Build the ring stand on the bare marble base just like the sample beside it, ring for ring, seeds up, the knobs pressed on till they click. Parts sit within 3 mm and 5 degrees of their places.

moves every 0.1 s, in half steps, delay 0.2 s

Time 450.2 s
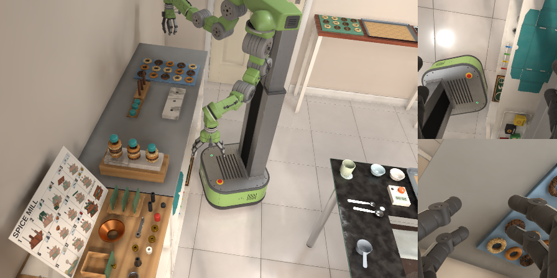C544 R451788795504597477560479422044t518469647i518529647m482529647r482471647e505742759 L521810544500600500400500499126t518574647i518426647m482426647r482574647e562763608

R467494389477466502500
R468496388479466503500t500502500
R468496388480468502500
R468496388480468502500
R470494390480470502500
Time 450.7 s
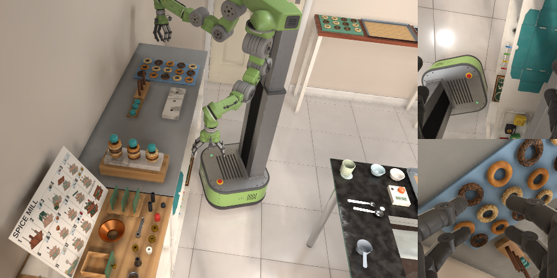C544 R443787766512592462579469448038t518473647i518527646m482527646r482473646e501736749 L521810544500600500400500499126t518574647i518426647m482426647r482574647e562763608

R470494390480470502500
R468496388480472502500
R468496388483474502500
R468496388483476502500
R468496388486476502500
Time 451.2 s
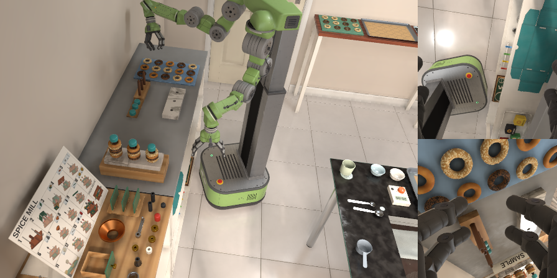C544 R435787737523585452590463477039t518473647i518527646m482527646r482473646e493732740 L521810544500600500400500499126t518574647i518426647m482426647r482574647e562763608

R471496391486478502500
R471496394489482502500
R476496414491488502500
R484496438494492503500
R494498467
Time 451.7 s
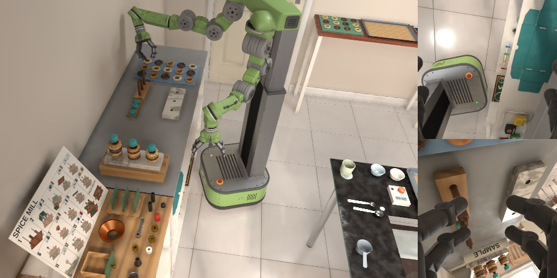C544 R427786709533579448592462501039t518473647i518527646m482527646r482473646e482734730 L521810544500600500400500499126t518574647i518426647m482426647r482574647e562763608

hold
hold
R503498503
R500498500500502500500
R498500489504510499500
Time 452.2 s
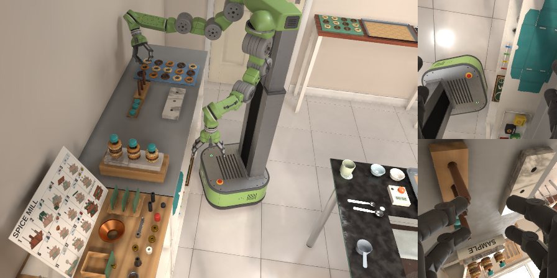C544 R425786700534578447593463505039t518473647i518527646m482527646r482473646e480735726 L521810544500600500400500499126t518574647i518426647m482426647r482574647e562763608

R497504473510522496500e511526485
R496504466513530496500e518530481
R496504466516532496500
R496502469516534496500
R497504470516534496500
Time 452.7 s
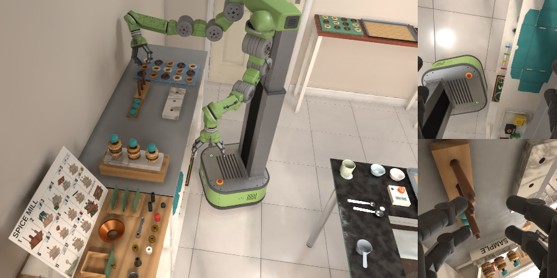C544 R423787696529580448592461491039t518473647i518527646m482527646r482473646e482740724 L521810544500600500400500499126t518574647i518426647m482426647r482574647e562763608

R496504471516536496500
R496504474516536496500
R496502474516534496500
R497504476517534495500
R497502476517534495500
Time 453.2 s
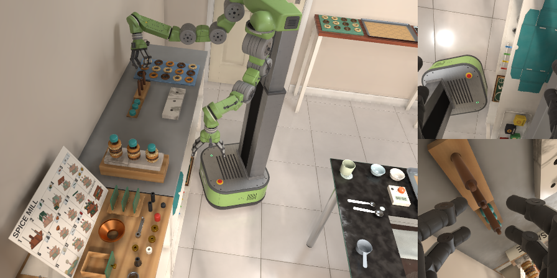C544 R421788688516587453583462458039t518473647i518527646m482527646r482473646e487749719 L521810544500600500400500499126t518574647i518426647m482426647r482574647e562763608

R498502477516534496500
R497502476516534496500
R497502476516534496500
R495502477517534495500
R495502477516534496500
